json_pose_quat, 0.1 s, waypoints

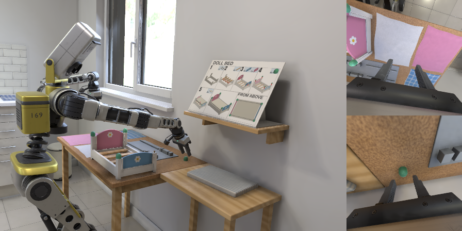R 709 -155 48, 48 3 -88, -6 100 0, 45. L 348 320 242, 9 0 -100, -1 100 0, 60. Base. Camera -316 -1362 547, 60 78 -18, 80 -60 6
{"right": {"position": [0.709, -0.155, 0.048], "rotation": [0.249, -0.029, 0.968, 0.007], "gripper": 0.045}, "left": {"position": [0.348, 0.320, 0.242], "rotation": [0.044, -0.006, 0.999, 0.000], "gripper": 0.060}, "base": [0.000, 0.000, 0.000]}

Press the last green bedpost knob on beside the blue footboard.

{"right": {"position": [0.709, -0.155, 0.036]}, "left": {"position": [0.347, 0.320, 0.242], "rotation": [0.045, -0.006, 0.999, 0.000]}}
